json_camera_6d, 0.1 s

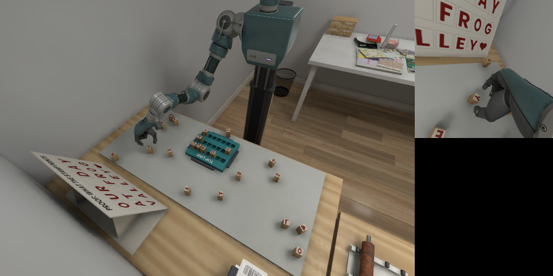R -277 21 894, 4 68 74, -98 17 -9, 27, tips 15 18 124, 16 76 125, 6 44 74, -10 40 66, -21 39 59. Base. Camera 1572, -4 -67 -74
{"arm": {"position": [-0.277, 0.021, 0.894], "rotation": [0.185, 0.719, -0.670, -0.982, 0.166, -0.094], "gripper": 0.027, "thumb": [0.015, 0.018, 0.124], "index": [0.016, 0.076, 0.125], "middle": [0.006, 0.044, 0.074], "ring": [-0.010, 0.040, 0.066], "little": [-0.021, 0.039, 0.059]}, "base": [0.000, 0.000, 0.000]}

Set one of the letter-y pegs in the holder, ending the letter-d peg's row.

{"arm": {"position": [-0.284, 0.024, 0.898], "rotation": [0.164, 0.721, -0.673, -0.986, 0.144, -0.086], "gripper": 0.027, "thumb": [0.015, 0.018, 0.124], "index": [0.015, 0.077, 0.125], "middle": [0.006, 0.044, 0.074], "ring": [-0.010, 0.040, 0.065], "little": [-0.022, 0.039, 0.059]}, "base": [0.000, 0.000, 0.000]}
